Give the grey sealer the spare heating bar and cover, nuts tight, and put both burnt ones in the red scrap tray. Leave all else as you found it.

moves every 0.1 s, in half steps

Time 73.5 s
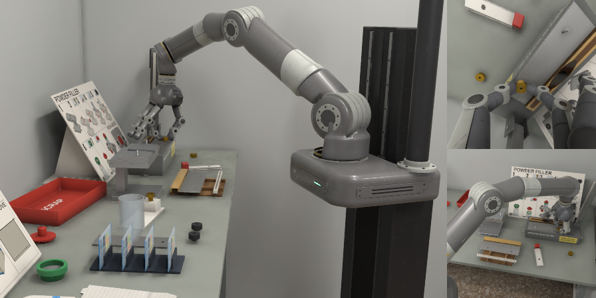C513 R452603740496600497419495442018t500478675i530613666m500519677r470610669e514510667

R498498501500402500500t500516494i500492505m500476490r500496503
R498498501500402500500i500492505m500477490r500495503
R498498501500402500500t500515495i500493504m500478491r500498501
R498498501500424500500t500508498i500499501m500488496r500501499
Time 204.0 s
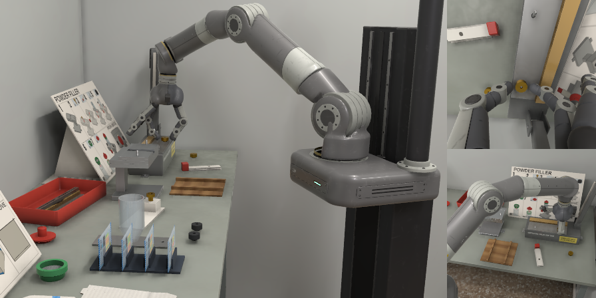C513 R452602741495600499401495485032t500471676i530619662m500527678r470615665e517507668

R500500500500402500500r500509492
R501500502500402500500i500502498r500508493
R501500502500402500500t500501500
R498500501500402500500t500505500m500496500
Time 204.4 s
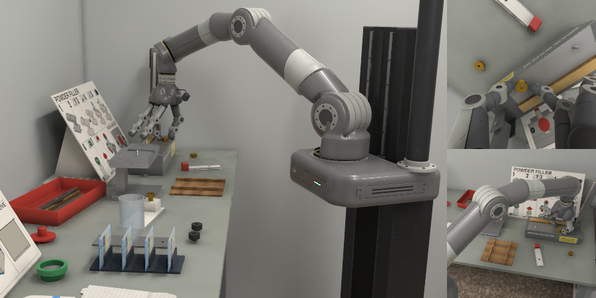C513 R452602741496600496432495427032t500471676i530620661m500527678r470620661e520510673

R498502501500404500500
R500502500500426500500m500496500
R500502500500472500500t500503499m500496499r500502498
R499500498500522500500t500510497i500500499m500485495r500499501
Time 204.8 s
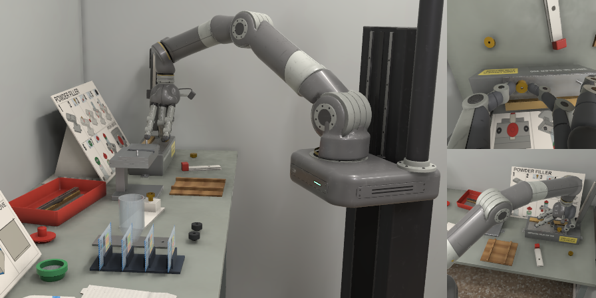C513 R452602741499600495485495401023t500476676i530622660m500523678r470622659e520512676

R499500498500566500500t500517494i500496503m500475490r500495504
R500500500500590500500i500493505r500492506
R502500499500598500500t500514495i500494505m500479492r500491507
R500500500500600500500t500512496i500496503m500482494r500492506
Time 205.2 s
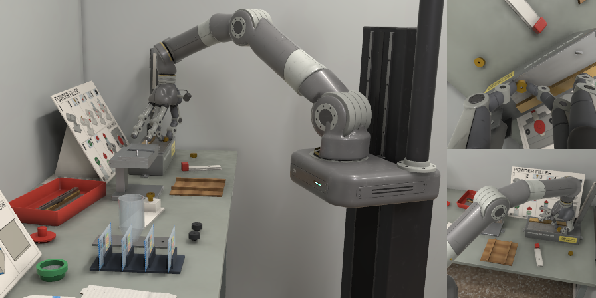C513 R452603741496600496431495428019t500478675i530611668m500520677r470615665e519510673

R499500498500600500500t500510497i500498501m500485495r500492505
R499500498500598500500t500508498m500487496r500493504
R500500500500598500500t500507498i500498501m500489497r500494504
R500500500500598500500t500506498i500496502m500492497r500493504
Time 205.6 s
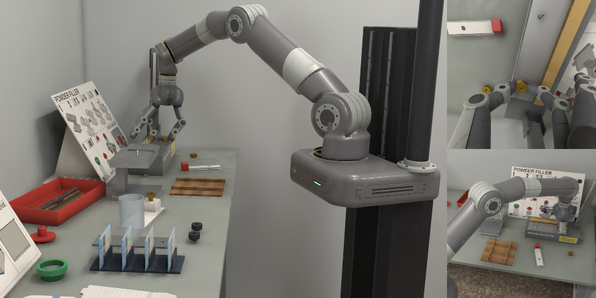C513 R452603741495600499401495486020t500478676i530608670m500520677r470606671e516507668

R500500500500568500500t500503499i500498501m500496499r500498501
R500498500500520500500t500501500i500501499m500499500r500503498
R499498498501468497500t500499500m500501500
R499498498501426493500t500498500m500502500
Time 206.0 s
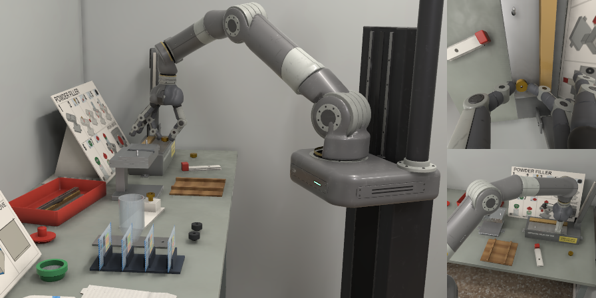C513 R452602741496600501401496514023t500476676i530607670m500523678r470606671e515507666

R497498499500406491500t500496499m500503499
R500500500500400496500
R500500500500398500500t500497500i500504498r500504497
R501498502500396500500t500497500i500510493m500502500r500511492
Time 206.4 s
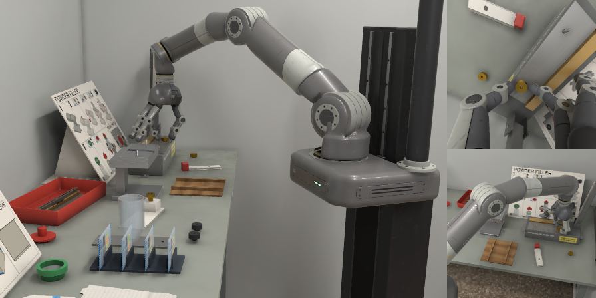C513 R452602740499600500419499442029t500473675i530609669m500525677r470608670e517509670

R500500500502396499500i500512491r500513490
R500504500502398499500i500510492r500512491
R500504500500408500500t500504500i500508493m500496500r500509493
R500502500500446500500
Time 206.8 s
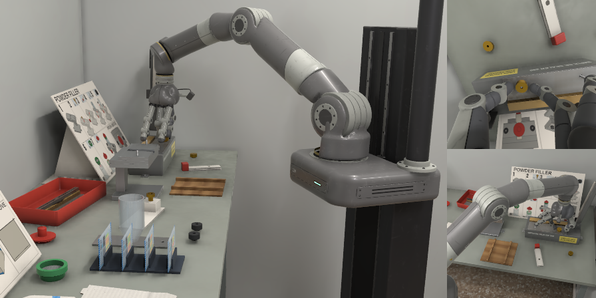C513 R452602741500600500474500403032t500471676i530621660m500526677r470621660e520510674

R500502500500484500500r500502498
Rt500504500m500496500
Rt500503499i500500501m500494498r500499500
Rt500515495i500495505m500477491r500495504
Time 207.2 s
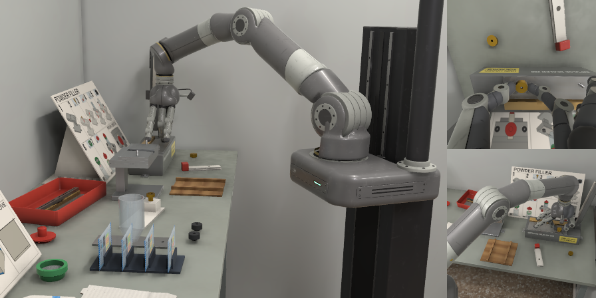C513 R451603741500600500489500401023t500476675i530625657m500522678r470624657e520510674

Rt500525489i500493506m500461480r500493506
Rt500528486i500491508m500458476r500492506
R500498500500506500500t500527487i500492506m500460478r500492506
R500498500500530500500t500525489i500494505m500463481r500492506
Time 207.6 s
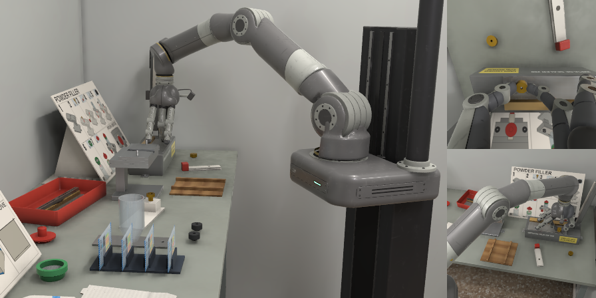C513 R451603741500600499488499401018t500478674i530614666m500520677r470615664e520510674

R500500500500554500500t500523490i500495504m500464482r500492505
R502500499500564500500t500522491i500495503m500465483r500492505
R502500499500564500500t500521491i500497502m500466484r500492505
R500500500500564500500i500498501m500467484r500492505
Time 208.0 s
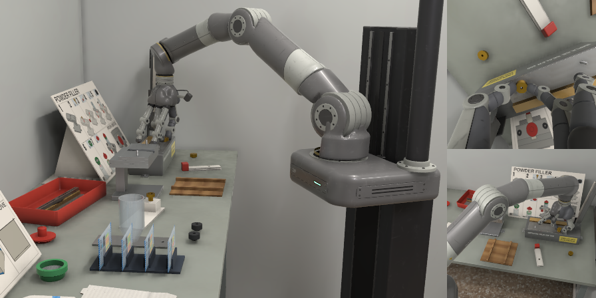C513 R452603741499600499452499412019t500478675i530608670m500520677r470607670e519510672

R502500499500558500500t500515494i500498501m500476490r500495502
R503500496500534500500t500504499i500499500m500493498r500502499
R504498496t500499500i500501499m500501500r500506497
R503496496499496498500t500498500i500502499m500503500
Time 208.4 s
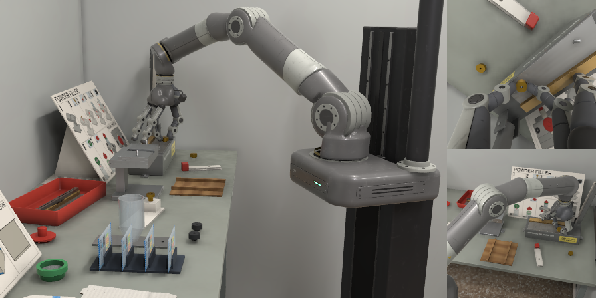C513 R451603741499600500426499433021t500477675i530607671m500521677r470605671e518509671

R502496499499490498500t500497500m500503500
R500496500500492500500t500497500m500503500
Rm500502500
Rt500498500i500505496m500502500r500506496
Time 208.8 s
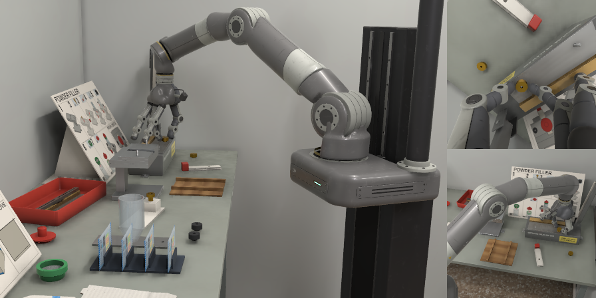C513 R452602741500600500429499430027t500474675i530608670m500524678r470607670e518509671

Rt500498500i500510492m500502500r500511492
R502502499500510500500i500512491r500513490
R502504499498548505500t500498500i500511492r500511492
R500504500496576509500t500504501i500508493m500496501r500508493
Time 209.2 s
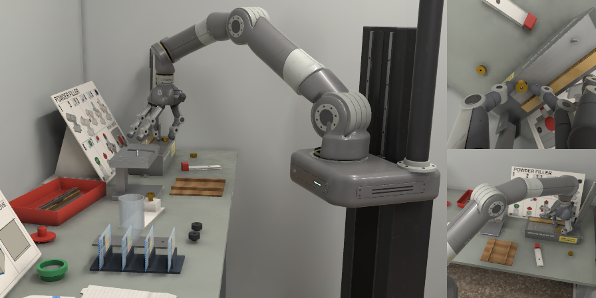C513 R452603740498600499419498442031t500472675i530621660m500526678r470620661e518509670

R501502502496554506500t500504501
Ri500502498m500496500
Rr500501499
Rt500505498i500502498m500491497r500498502
